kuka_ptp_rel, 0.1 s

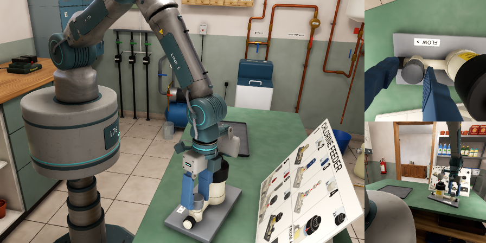R joints 32 52 92 1 36 2, 539 -321 879, 1 0 -100, 57 82 1, 49. Torso joints 262. Camera 576 -982 1386, -13 91 -40, 99 16 3

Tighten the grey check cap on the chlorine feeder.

PTP_REL {A1 -0.12, A2 -0.48, A3 1.09, A4 -0.70, A5 -0.74, A6 -11.24}
